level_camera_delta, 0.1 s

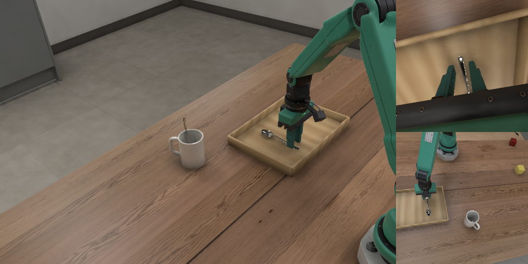R 229 719 922, 0 100 0, -71 0 -71, 26. Camera 749, -5 58 81, 100 8 0

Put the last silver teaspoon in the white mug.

R500505500
